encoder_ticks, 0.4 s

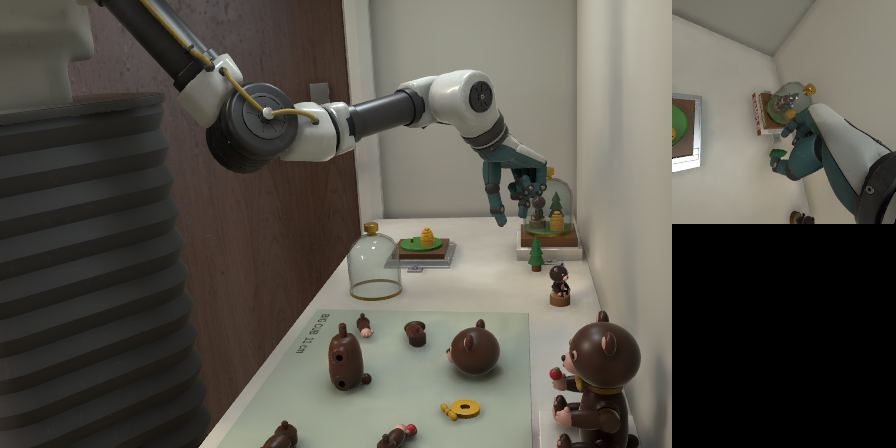R joints 21 24 74 21 -58 -3, 545 -437 91, 0 -7 -100, 100 -8 1, 22, tips 15 21 124, 15 72 125, 6 43 74, -10 40 66, -21 39 60. Torso joints 441. Base. Camera -344 -1028 371, 64 73 -25, 73 -67 -9
2285,2326,2887,2282,1385,2014,22,15,21,124,15,72,125,6,43,74,-10,40,66,-21,39,60,441,0,0,2048

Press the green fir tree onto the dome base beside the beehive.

2343,2350,2756,2327,1444,2023,21,15,21,124,15,72,125,6,43,73,-10,40,66,-21,39,60,441,0,0,2048
